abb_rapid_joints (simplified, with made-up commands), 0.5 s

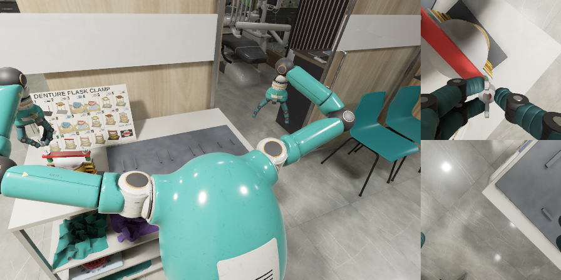R joints 131 118 -71 118 120 -114 -13, 324 -412 262, 0 0 -100, 67 74 0, 126, tips 0 -75 146, 12 74 147, -12 74 147. L joints 112 104 -62 85 -75 113 134, 443 500 254, 0 0 -100, -52 85 0, 6, tips 0 11 146, 12 -13 147, -12 -11 146. Torso joints 389. Base. Camera -376 249 810, 70 -36 -61, -41 -91 8
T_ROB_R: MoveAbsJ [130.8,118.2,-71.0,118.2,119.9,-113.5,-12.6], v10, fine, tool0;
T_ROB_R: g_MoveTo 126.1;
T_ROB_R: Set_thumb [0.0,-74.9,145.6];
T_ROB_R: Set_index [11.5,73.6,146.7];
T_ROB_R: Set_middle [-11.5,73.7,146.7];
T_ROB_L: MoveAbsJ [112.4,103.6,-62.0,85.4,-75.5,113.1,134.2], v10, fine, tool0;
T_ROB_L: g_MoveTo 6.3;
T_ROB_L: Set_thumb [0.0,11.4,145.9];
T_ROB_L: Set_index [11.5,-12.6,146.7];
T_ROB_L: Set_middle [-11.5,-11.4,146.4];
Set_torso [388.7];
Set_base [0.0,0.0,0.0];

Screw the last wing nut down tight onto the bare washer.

T_ROB_L: MoveAbsJ [112.8,98.7,-61.7,77.8,-79.1,114.2,130.3], v80, fine, tool0;
T_ROB_L: g_MoveTo 0.0;
T_ROB_L: Set_thumb [0.0,2.1,142.3];
T_ROB_L: Set_index [11.5,-4.5,143.7];
T_ROB_L: Set_middle [-11.5,-5.2,144.2];
Set_base [0.0,0.1,0.0];
